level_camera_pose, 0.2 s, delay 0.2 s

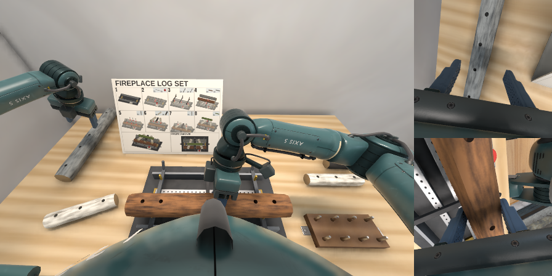R 24 395 153, -16 92 -35, -1 -35 -94, 54. L -467 374 447, -35 92 18, 93 35 -1, 72. Base. Head 2 46. Camera 527, 0 72 70, 100 0 0
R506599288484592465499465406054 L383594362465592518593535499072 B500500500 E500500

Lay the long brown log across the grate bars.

R506601288483592465499464407045
